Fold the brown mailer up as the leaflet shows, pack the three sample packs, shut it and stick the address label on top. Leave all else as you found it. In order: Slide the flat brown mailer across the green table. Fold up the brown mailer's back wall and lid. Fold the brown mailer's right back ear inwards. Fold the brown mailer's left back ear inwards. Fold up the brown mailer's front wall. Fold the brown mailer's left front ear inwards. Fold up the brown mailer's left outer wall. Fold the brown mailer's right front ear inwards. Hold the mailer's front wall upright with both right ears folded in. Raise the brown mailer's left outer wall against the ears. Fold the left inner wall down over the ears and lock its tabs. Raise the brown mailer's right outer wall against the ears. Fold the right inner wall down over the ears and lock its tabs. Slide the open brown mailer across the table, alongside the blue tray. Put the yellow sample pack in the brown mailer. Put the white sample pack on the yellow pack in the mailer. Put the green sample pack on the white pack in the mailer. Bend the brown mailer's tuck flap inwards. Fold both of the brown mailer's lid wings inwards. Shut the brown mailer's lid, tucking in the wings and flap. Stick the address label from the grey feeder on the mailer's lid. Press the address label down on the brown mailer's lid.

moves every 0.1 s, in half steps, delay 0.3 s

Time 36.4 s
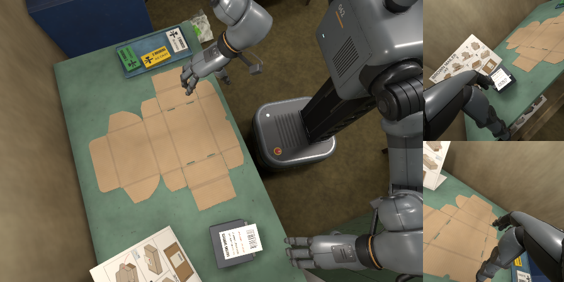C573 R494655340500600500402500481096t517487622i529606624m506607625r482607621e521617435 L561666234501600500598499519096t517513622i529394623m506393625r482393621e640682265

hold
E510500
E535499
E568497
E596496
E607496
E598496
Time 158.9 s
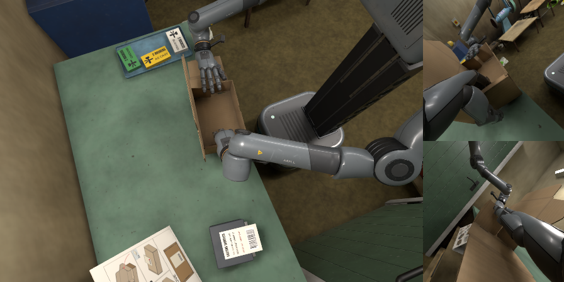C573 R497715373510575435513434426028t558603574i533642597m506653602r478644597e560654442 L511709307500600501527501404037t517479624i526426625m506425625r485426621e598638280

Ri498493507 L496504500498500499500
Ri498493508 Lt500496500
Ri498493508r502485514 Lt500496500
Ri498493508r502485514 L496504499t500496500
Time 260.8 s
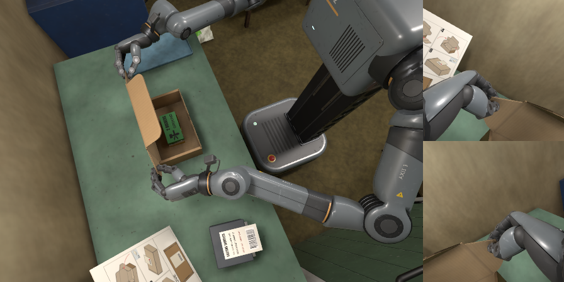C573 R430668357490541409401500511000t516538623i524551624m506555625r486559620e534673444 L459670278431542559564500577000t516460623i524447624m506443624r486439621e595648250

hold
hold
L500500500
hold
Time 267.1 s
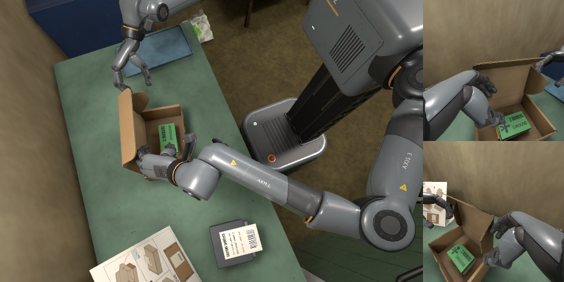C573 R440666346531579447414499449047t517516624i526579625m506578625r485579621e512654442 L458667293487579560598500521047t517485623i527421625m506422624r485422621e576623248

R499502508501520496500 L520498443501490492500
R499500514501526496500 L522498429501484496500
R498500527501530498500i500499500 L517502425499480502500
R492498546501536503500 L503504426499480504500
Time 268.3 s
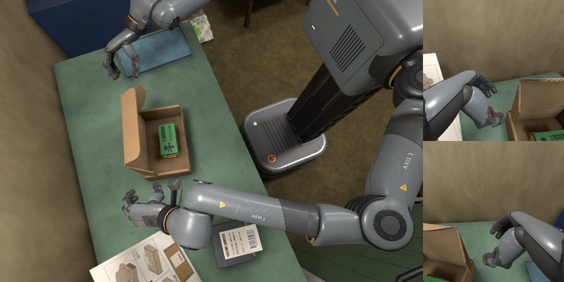C573 R428666355503578438400500496046t517516624i526578624m506578625r485579621e516658444 L449668263478579558593499537047t517485623i526422625m506422624r485422621e573624249

L503498499
hold
hold
R498502499 L497502501
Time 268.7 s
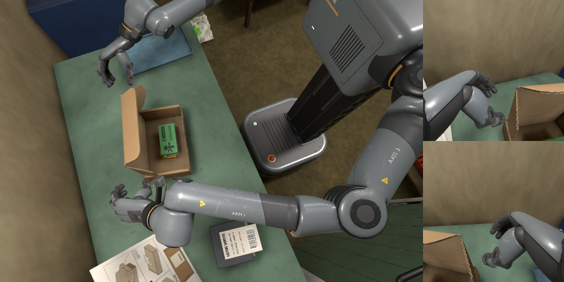C573 R426666350502578438400500496046t517516624i526578624m506578625r485579621e513657440 L444667266480579558594500533047t517485623i526422625m506422624r485422621e566625253

R500502500
R500500500
L501500498
hold
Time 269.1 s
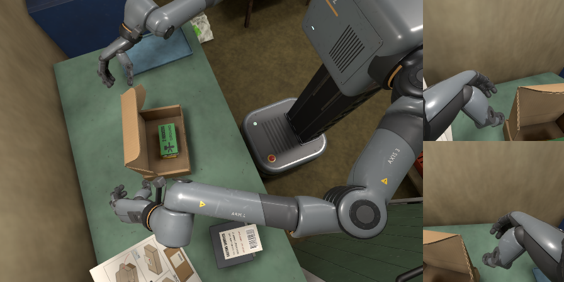C573 R425666350502578438400500496046t517516624i526578624m506578625r485579621e513657440 L444668266480579558594500533047t517485623i526422625m506422624r485422621e566625253

hold
R507500494501498498500 L502500507501506498500
R517498485501492496500 L499498519501512496500
R521498478500488494500 L498498527500516496500
R522500476500488494500 L497498529500518494500
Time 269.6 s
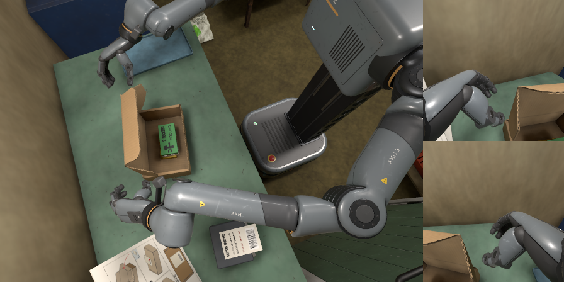C573 R425667350502578438400500496046t517516624i526578624m506578625r485579621e513657440 L444668266480579558594500533047t517485623i526422625m506422624r485422621e566625253

R524500473500484496500 L499498530501520496500
R527498463501476498500 L498498532501522498500
R523498458500472500500 L498500532500524500500
R515498452497472501500 L494498536502526501500
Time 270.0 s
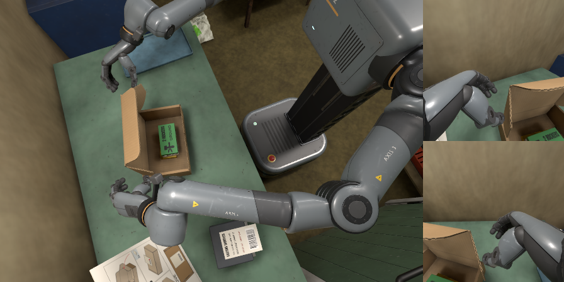C573 R429667346510579439401503489046t517516624i526578624m506578625r485579621e512657439 L444668271489579561597496523047t517485623i526422625m506422624r485422621e562625256

R508498464498480499500 L495500528502520501500
R502498484 L497500514500510500500
hold
hold
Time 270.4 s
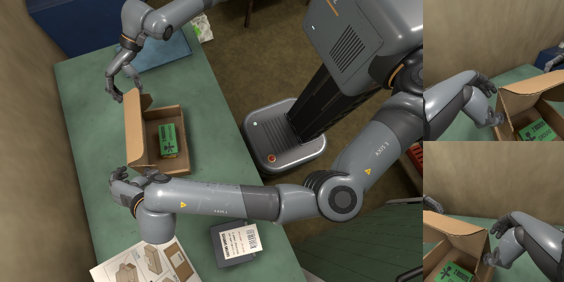C573 R434666337521578442405504470046t516516624i526578624m506578625r485579621e509655435 L443668278500578562600496505047t517485623i526422625m506422624r485422621e556626262

Rt502500500
L500500500
hold
L502496501
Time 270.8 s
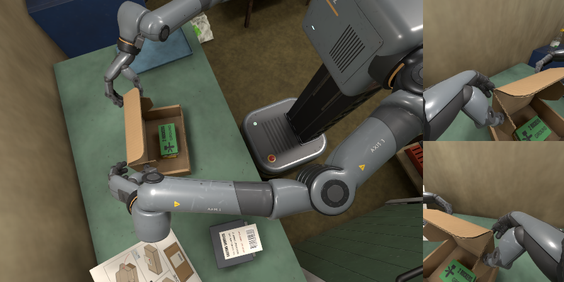C573 R435666335524578442406504466047t516515624i526578624m506578625r485579621e508654433 L443668280503578562600496501047t516485623i526422625m506422624r485422621e554626264

hold
Rt502501499 L502498501
hold
Rt503501500 Lt501499501
hold
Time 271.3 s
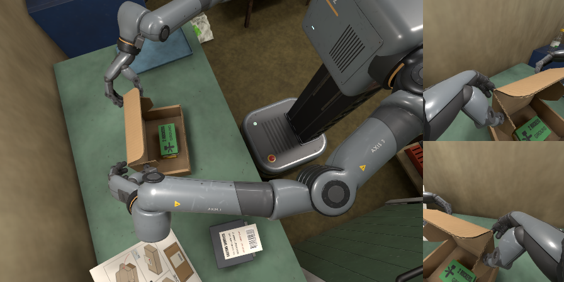C573 R435666335524578442406504467047t516515624i526578624m506578625r485579621e508654433 L443667280503578562600496501047t516485623i526422625m506422624r485422621e554626264

R504500500499500502500 L504500501499500502500e507496492
R516506502497500512500 L516506502498500510500e535506471
R531510504496500520500 L531510504496500520500t501500500e560518453
R539512505497500525500 L541512505497500525500e571526451
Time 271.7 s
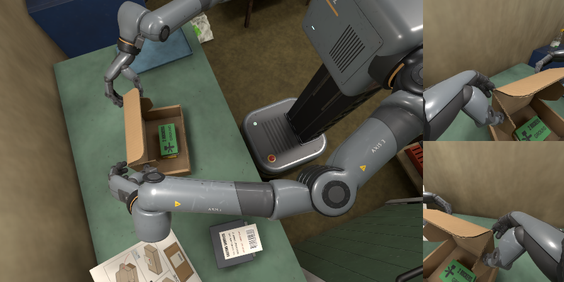C573 R435666335524578442406504466046t517515623i526578624m506578625r485579621e508654433 L443667280503578562600496501046t517484624i526422625m506422624r485422621e554626264

R540512503496500526500 L541510505498498527500t501500499e569522456
R535518503496500526500t500500501 L536516506499500525500
R533522504495500524500 L532520506497500525500t500501499i500501500
R532524506495500524500t499500500 L531522508497500525500
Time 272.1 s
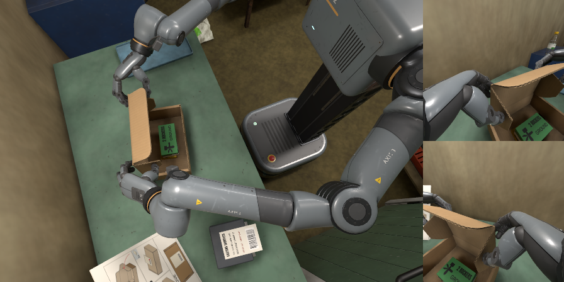C573 R440668336512579440406489466046t518516623i526578624m506578625r485579621e514659438 L449669281491580560599510501046t517484624i526421625m506422624r485422621e564629255

R531522504496500522500 L529520507498500523500t500501500i500502500
R519514501499500514500i500498500 L518514503
Ri500498501 L506506500499500504500
Li500503500
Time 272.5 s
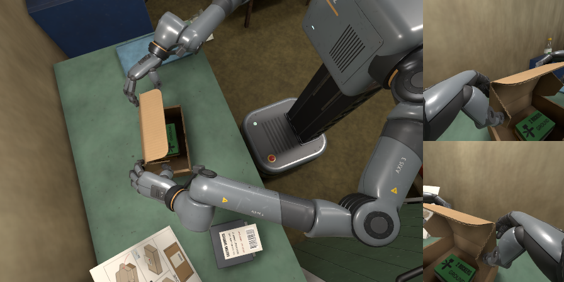C573 R447672337497578438410471467046t517516624i526579624m506578625r485579621e524666443 L455673282476579557596529501047t517484623i526421625m506422624r485422621e577633249

hold
Ri500497500
hold
R505508498 L506508502501500503500
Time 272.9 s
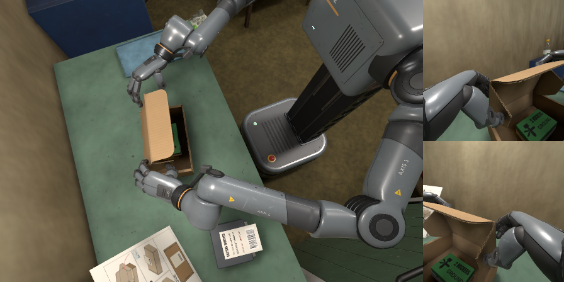C573 R448673337494578437412467467047t517515624i526579625m506578625r485579621e527669444 L457675282473578556595532500047t517485623i526421625m506422624r485422621e581635248

R512522496499498504500i500498499 L514520503500498504500
R520532497497498512500i500498499 L525530503497498512500
R525534501495498524500i500498499 L527534502495500524500t500499501
R526534506494500532500 L527536502496500533500
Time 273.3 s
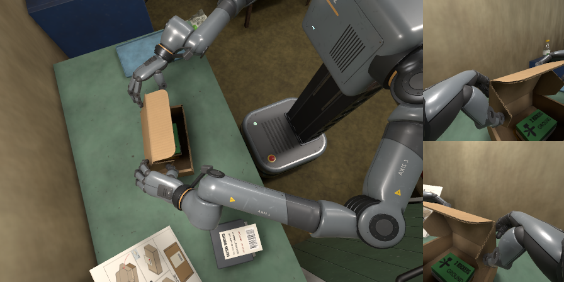C573 R449674337494578437412466467046t517515624i526578625m506578625r485579621e527669444 L457675282472578556594533500047t517485623i526422625m506422624r485422621e581635248

R523536507495500535500 L525536501496500533500i500503499
R515528506497500525500 L518530498495500524500
R507516503497500512500 L507516498t500499500m500501500
hold
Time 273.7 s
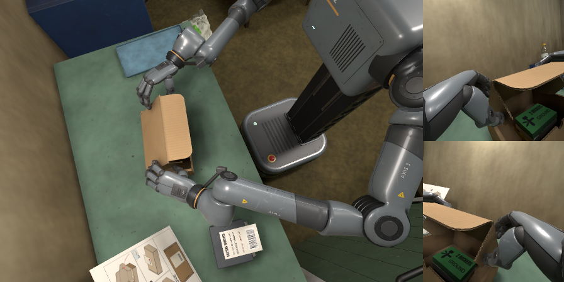C573 R453681338480573434420450468046t517515624i526578624m506578625r485579621e538675444 L463682283458574554587550499047t517485624i526422625m506421624r485422621e589642249

Rt501501500i500499500
Li500502500
Lt500499499m500501500
R498500499503500499500 L501500498
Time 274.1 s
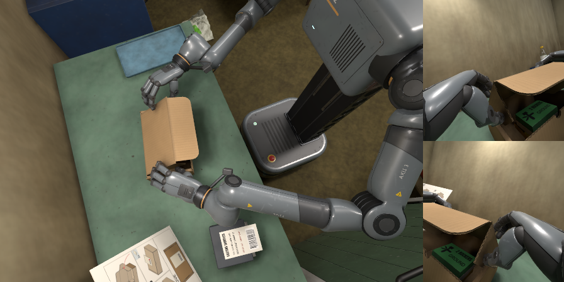C573 R454683339474570433424443469046t517515624i526578624m506578625r485579621e545679443 L464685282453571552583556498046t517485624i526422624m506421625r485422621e593650251

R497500501506494500500i500499501 L502494490
R497498501510490502500 L503486482i500502501m500502500
R497496501514488503500 L504482480m500501500
R497496501513488501500t501501500 L505478483497504501500i500499500
R497498501508494501500 L507474488481518499500t500501500m500499500e491478490
Rt499500500i500497499 L509470493467534496500e475462486
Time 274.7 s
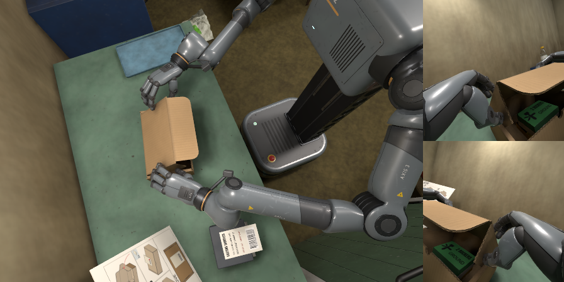C573 R454683339476573435426443463047t517515624i526579625m506578625r485579621e541676446 L464684280453571552583556498045t516484623i526424624m506422625r485422621e594650251

Rt499500500 L510466497460540493500i500499500e466460489
L511466500460542493500e462462494
L511466500459542495500
L513466501459542495500
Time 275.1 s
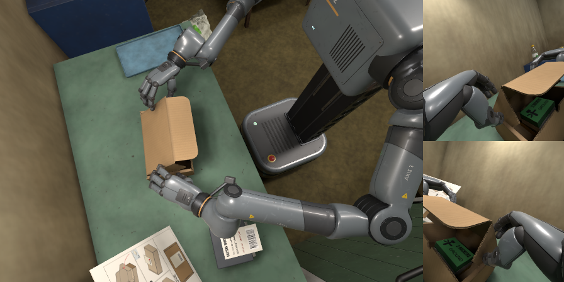C573 R454683339478576439429445456046t517516624i526579625m506578625r485579621e536672449 L466678278461578548582553481045t516484623i526423625m506422625r485422621e592645249

Ri500496500 L513468501460540493500
L512468507464532492500
L515472523478496496500
L518476541492460499500
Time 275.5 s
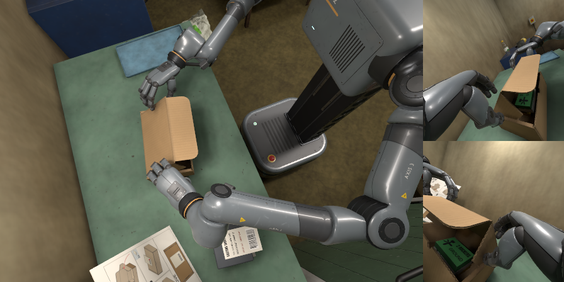C573 R454683339479576439429445456046t517516624i526579625m506578625r485579621e536672449 L469672277478592532572538442046t516485623i526422625m506422625r485422621e584637248

L523480552499444502500
L521478556503444503500
L520480557503444503500
L514482562503442503500
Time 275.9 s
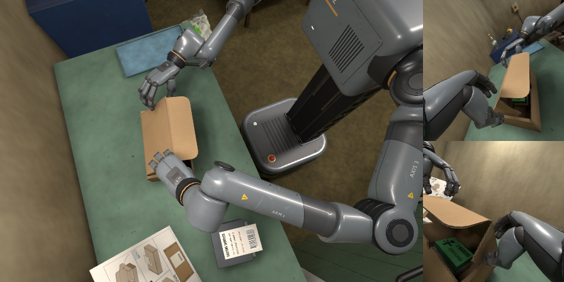C573 R453683339479576439429445456046t517516624i526578625m506578625r485579621e536672449 L472666281482597515574524437046t516485623i526422625m506422625r485422621e585630246

L504492572502442505500
L493504583502442507500
L486516591500440506500
L485516588500446504500
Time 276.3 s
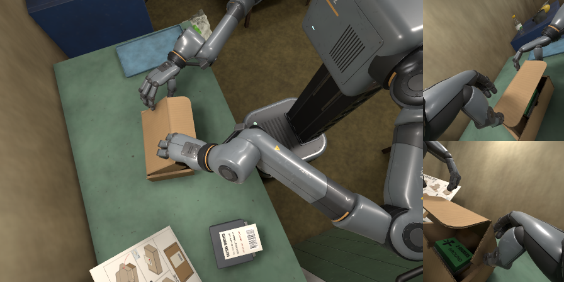C573 R454683339479576439429445456045t517516624i526577625m506578625r485579621e536672449 L476662293476597507593525473046t516485623i526422625m506422625r485422621e591631244

L491510557500468504500
Ri500498499 L497504518499488502500
hold
L501500496
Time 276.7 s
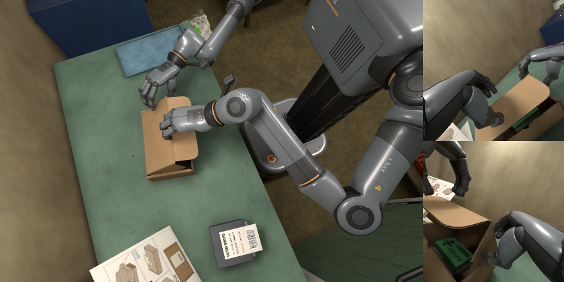C573 R454683339478576439429445456045t517516624i526577625m506578625r485579621e536672449 L474664311471596496595529513046t516485623i526422625m506422625r485422621e575646256

Ri500499500
hold
Ri500500501 L499500502
hold
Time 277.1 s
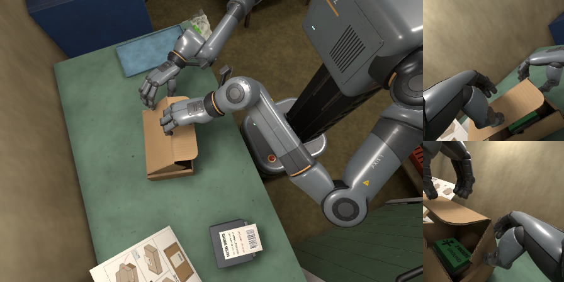C573 R454683339478576439429445456045t517516624i526576624m506578625r485579621e536672449 L473664313470595494593530518046t516485623i526422625m506422625r485422621e573648258

R501500498
hold
hold
L494516498499502504500
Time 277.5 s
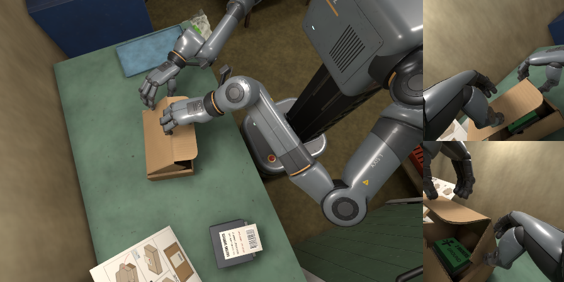C573 R454683339479576439429445456046t517516624i526578625m506578625r485579621e536672449 L473665313470595494594530518046t516485623i526422625m506422625r485422621e573648258

L489528496498504510500
Ri500500499 L491534494496504520500
L495532496495502528500
L493534497495500528500e531528504
L487536499498500521500
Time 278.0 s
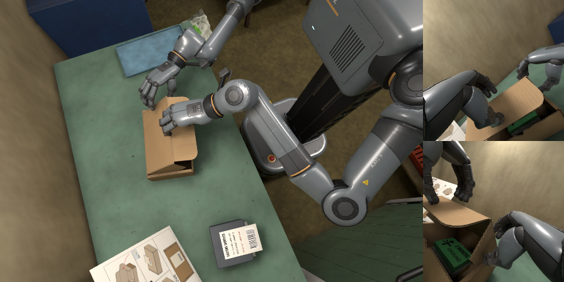C573 R454683339479576439429445456046t517516624i526578625m506578625r485579621e536672449 L472667313467594493593533517046t516485623i526422625m506422625r485422621e574650258

Ri500500501 L479538498500500506500t500499501
L474538496501500496500
L480524496502500494500
Lt501499500
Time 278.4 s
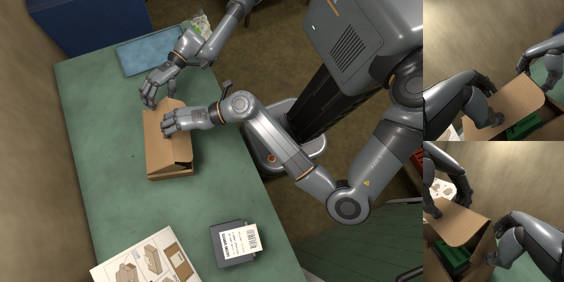C573 R454683339479576439429445456046t517516624i526578624m506578625r485579621e536672449 L470674312451587491585550514046t517485623i526422625m506422625r485422621e580655259

hold
Lm500501500
L500502500t501498500
hold
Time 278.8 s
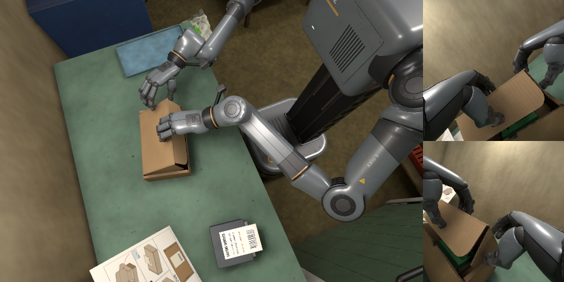C573 R454683339479576439429445456046t517516624i526578625m506578625r485579621e536672449 L466679312453588491587547515048t516485624i526422625m506421625r485422621e578656261

Li500501500
L500508500500502500500t501497500m500502500
L498514499499502497500
L496516499499502497500
L494516500501502498500i500502500
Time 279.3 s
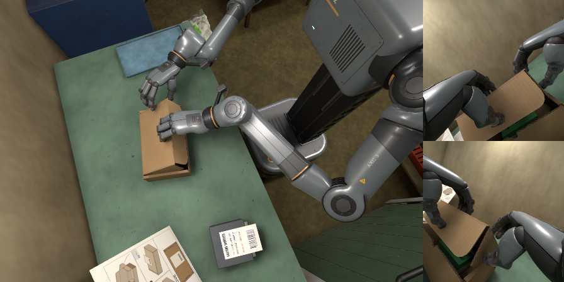C573 R454683339479576439429445456046t517516624i526578625m506578625r485579621e536672449 L467679312453588492587548515048t517485624i526421625m506421625r485422621e579656261

L492516499t501496499
L490514498
L492510499t500495499m500502499
hold
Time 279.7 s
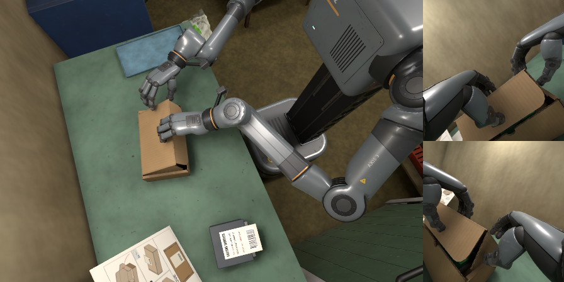C573 R454683339478576439429445456046t517516624i526578625m506578625r485579621e536672449 L466681312454588492587547513048t517486624i526421625m506422625r485422621e579656261

hold
R495498519500502496500 Lt500495500i500502500
R491496535500506489500e495480528
R490500526501516475500e494492509 Lt500494500
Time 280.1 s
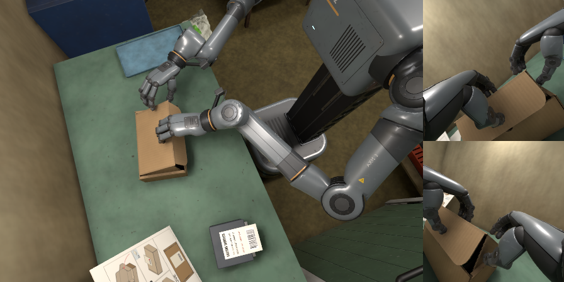C573 R454683339478576439429445456046t517516624i526578625m506578625r485579621e536672449 L465682312454589492588546513048t517486623i526422625m506422624r485422621e578657261

R488508508504526463500e492508477
R488512497505532459500e487514463 Lm500501501
R488512497505532459500
R490512498503530458500
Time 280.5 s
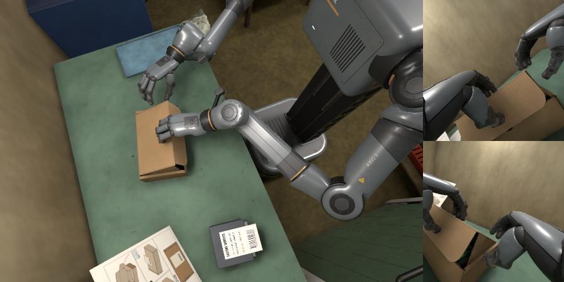C573 R453683344482578441421452461046t517516624i526578625m506578625r485579621e535670452 L465682312454589492588546513047t517485624i526422625m506422624r485422621e578657261

R492514499504530457500
R494514500504532457500 Li500503500
R494514500505530461500
R497516490503518475500
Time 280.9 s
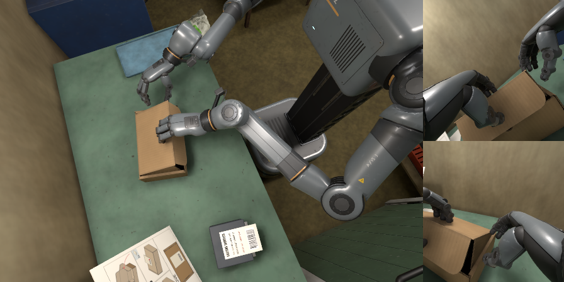C573 R451685344495584445404481480046t517516624i526578625m506578625r485579621e532672444 L465682312454589492588546513046t517484624i526422625m506422625r485422621e578657261

R500522483 Lm500502499
R501526486
R500524494 Li500502499
R501518498 Lm500501500
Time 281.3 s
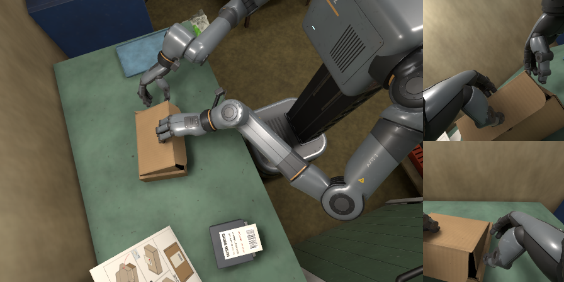C573 R450688343507585447400508499046t517516624i526578625m506578625r485579621e528673436 L465682312454589492588546513046t517484624i526422625m506422625r485422621e578657261

R501518498
hold
Rt499500500 Li500502500
L494502498
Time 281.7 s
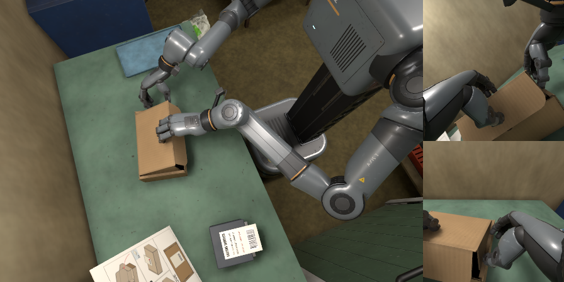C573 R450691342507585447400508499046t518516623i526578625m506578625r485579621e528674435 L465682312454589492588546513046t517484624i526422624m506422624r485422621e578657261

Ri500501499 L488498497
L482494497500498500500
L478498496
L476504495
Rt498499501i500500501 L483504495i500500501m500499500
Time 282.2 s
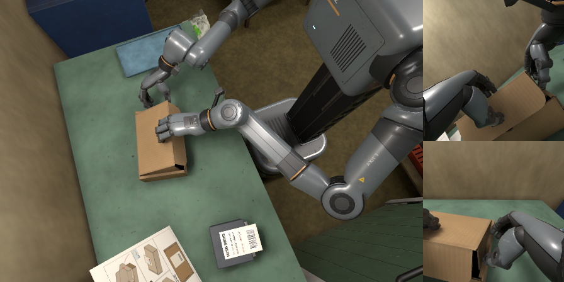C573 R450691342507585447400508499046t518516623i526578624m506578625r485579621e528674435 L464682312454589492588546513045t517484624i526423624m506423624r485422621e578657262

Li500499500
L494502500i500499500
Rt498499500 Lt502497500i500499500
Rt497499500
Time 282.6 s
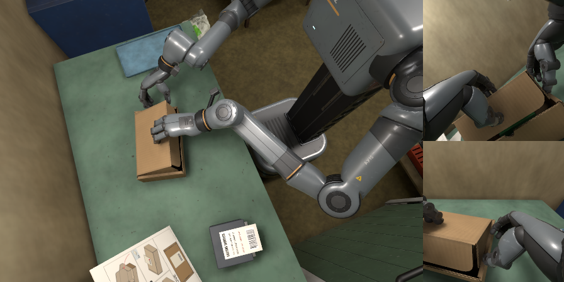C573 R450691342507585447400508499046t518516624i526578624m506578625r485579621e528674435 L462682311455589492588546514044t516484624i526423625m506423624r485422621e576656263

L490504498
Rt497499500 L486506499e491494501
L487512499
Rt497498499 L492518499
L496524499t502498500
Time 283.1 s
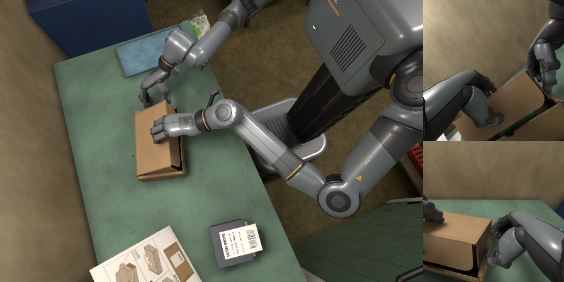C573 R450691342507585447400508499045t517516624i526577625m506578625r485579621e528674435 L461682311455589492588546514045t516484624i526422625m506422624r485422621e575656263

Ri500501500 L498526499t502498500
L498520499
L496512499t502497500
hold
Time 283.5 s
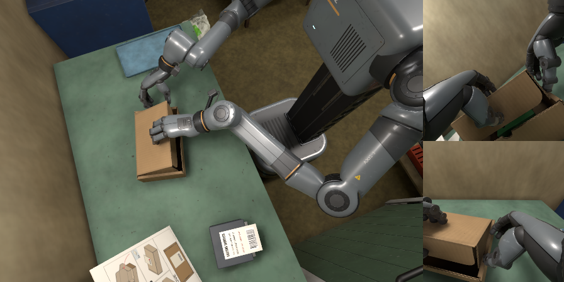C573 R450691342506585447400507499046t516515623i526577625m506578625r485579621e528674435 L460684311454589492588546514046t516484624i526422625m506422624r485422621e575656263

hold
Rt500500501i500502501 L500508496503502488500
L505508493502504477500
L504508495504504469500
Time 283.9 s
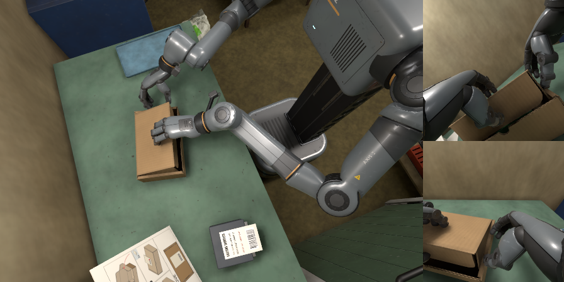C573 R450691342506585447400507499047t515515623i526578624m506578625r485579621e529674435 L461686311454588492587547514047t517485624i526422625m506422624r485422621e576657263

Ri500502500 L504510495504502467500m500501500r500502500
Rt501499500 L501510496504500467500t499493499i500504499m500503499r500504500
Rt501500500 L501510496505500465500t499494499
L501510498503500465500t499495500i500504500r500503500
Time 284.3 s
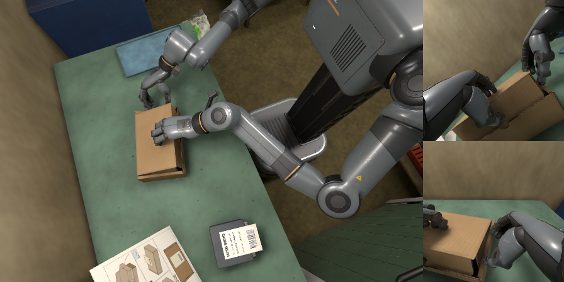C573 R450691342506585447400507499046t516515624i526577625m506578625r485579621e529674435 L462687311466594494593534512049t518486624i527420625m506419625r485422621e573654262

L500514500502500467500t500495499m500503500r500502500
Rt501500500 L498518499503500475500t500498500r500502500e475482509
L498518499502500484500t500502500i500502500r500496500e484488507
L498520499502500490500t499507501i500498500m500499501e489496506
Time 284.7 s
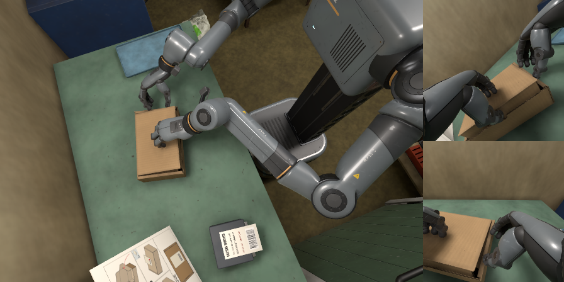C573 R450691342507585447400507499046t516515624i526577625m506578625r485579621e528674435 L464688310490599498599511513042t517480623i526423624m506421624r485426621e567648262

R501516496i500503500 L500520500502500490500
Rt502501500 L498514499i500498500r500498500
Lt500502500i500498500
hold
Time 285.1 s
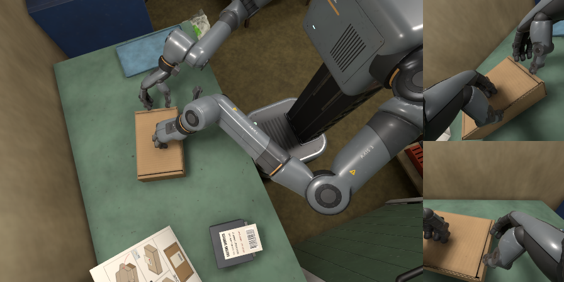C573 R450691342507585447400507499046t516515624i526577625m506578625r485579621e529674435 L465691311503600500599497513041t517480623i526423625m506423624r485424621e563646264

hold
R500486496t501503500i500499500m500497500r500497500 L499478497t500496500i500502500m500503500r500503500
R500460496503498499500t501505500i500496500m500495500r500495500 L500446489500500500500t500495500i500504500m500508500r501508500
R497450501505486504500t500505500m500495500r500495500 L508428454498500521500t500495500i499509500m500505500r500505500
R499460513510472508500t499504500i500495500m500495500r500495500 L523436414495498541500t500495500i500504500m500505500r500505500
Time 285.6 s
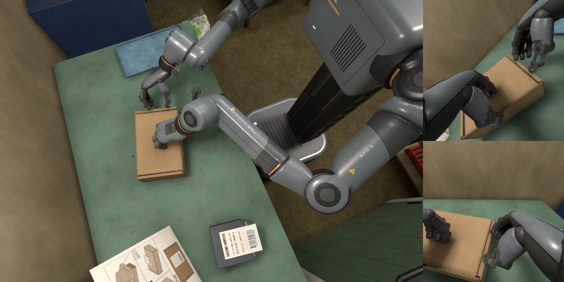C573 R450691342507585447400507499046t516516623i526578624m506578625r485579621e529674435 L465692311505600500599495514046t517484624i526423624m506422624r485422621e563646265

R501466513513464511500t499504500i500496500m500495500r500495500 L531444394493498551500t500496500i500504500m500504500r500504500
R499468513513462511500i500496500m500495500r500495500 L529446389494500554500t500496500i500503500e620496442
R497472514512462509500t500504500i500496500m500495500r500495500 L524448389494500554500t500496499m500501500e621496455
R496472516512464509500t500504500i500496500m500495500r500494500 L524450391494500554500t501488497i499507499m500503499e616504473
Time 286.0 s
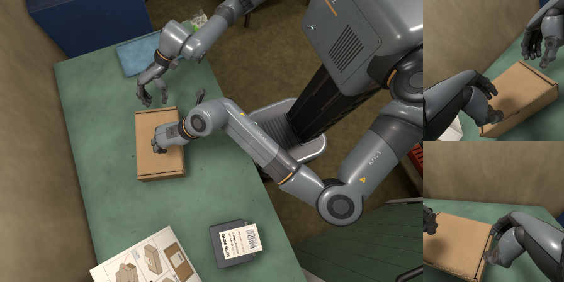C573 R450684343510587452401506489036t517521623i526574624m506572625r485573621e524670436 L466680301491600498599509514034t517479624i526429625m506428625r485428621e571643257

R499470514512464509500t500504500i500496500m500495500r500495500 L525450394494500554500t500498500i500501500m500501500
R501470513513464510500t500504500i500496500m500495500r500494500 L531454394493500551500t501493499i500503499m500503499
R499470514513464510500t500504500i500496500m500495500r501494500 L555470410495498539500t500505502i500497501m500499501
R497472514512464509500t500504500i500496500m500495500r501494500 L581488431496496526500t500504501
